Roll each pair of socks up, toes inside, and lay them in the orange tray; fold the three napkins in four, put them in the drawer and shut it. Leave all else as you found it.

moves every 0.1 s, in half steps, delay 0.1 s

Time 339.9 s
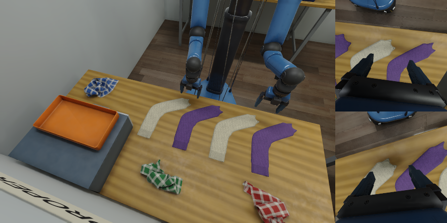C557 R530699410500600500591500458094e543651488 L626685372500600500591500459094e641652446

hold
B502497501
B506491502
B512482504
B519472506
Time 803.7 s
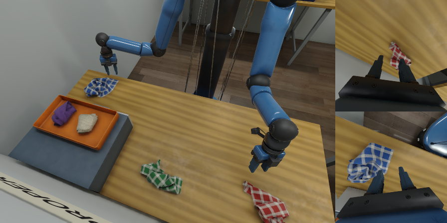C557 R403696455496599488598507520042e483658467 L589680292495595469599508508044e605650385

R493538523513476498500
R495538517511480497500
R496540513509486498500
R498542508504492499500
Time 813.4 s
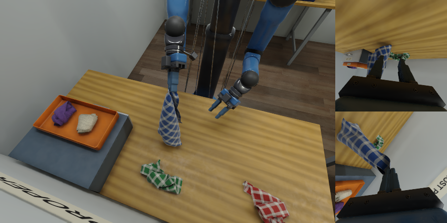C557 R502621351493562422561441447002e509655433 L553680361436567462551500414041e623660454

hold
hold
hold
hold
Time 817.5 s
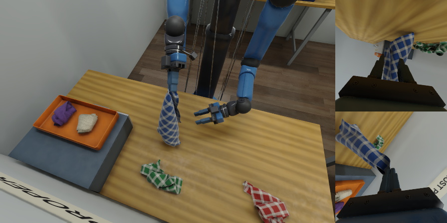C557 R502621351493562422561441447002e509655433 L530686358407537497504503400038e614663434

L461508497498520516500
L460508501499518512500
L460510503498512508500
L461510505499506504500
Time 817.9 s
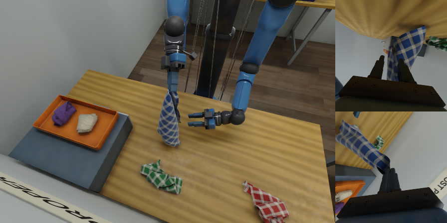C557 R502621351494563422560440447002e509655433 L521688358404526512488501401038e609663423

L460510507499502502500
L461508505
L465508505
L469508506
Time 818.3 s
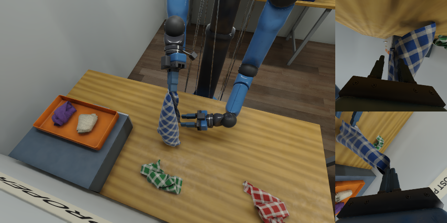C557 R502621351494563422560440447002e509655433 L512690359404524515485500401038e606662419

L478506504
L487504502
hold
hold
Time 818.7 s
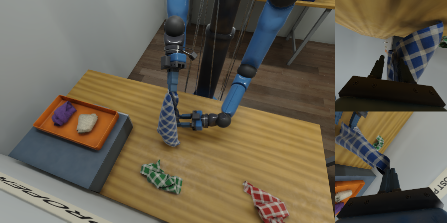C557 R502621351494563422560440447002e509655433 L507692359404524515485500401038e604662418

hold
hold
hold
hold
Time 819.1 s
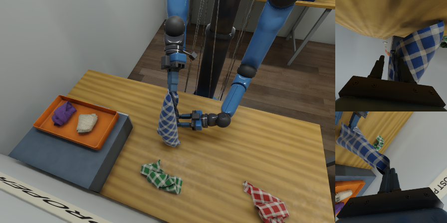C557 R502621351494563422560440447002e509655433 L507692359404524515485500401038e604662418

hold
L500500500500500500494
hold
L500498500
L500498500500500500494
hold
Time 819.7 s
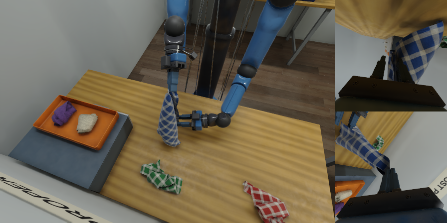C557 R502621351494563422560440447002e509655433 L507692359404524514485500401032e604662418

L500500500500500500494
hold
L500500500500500500494
hold
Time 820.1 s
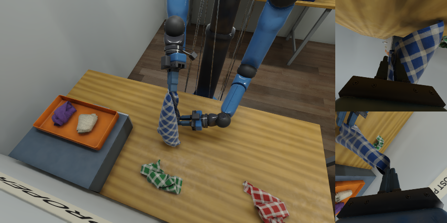C557 R502621351494563422560440447002e509655433 L507692359404524515485500401020e604662418

L500498500500500500495
hold
L499500502500500500497
hold
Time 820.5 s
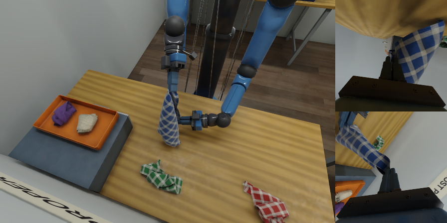C557 R502621351494563422560440447002e509655433 L507692359404524515485500401008e604662418

L502500501500500500497
hold
hold
L500500500500500500504
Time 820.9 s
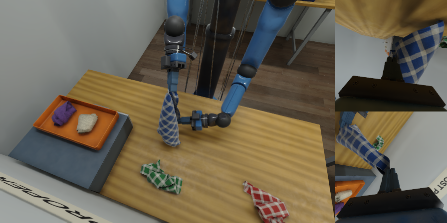C557 R502621351494563422560440447002e509655433 L507692359404524515485500401002e604662418

hold
hold
hold
L499498502
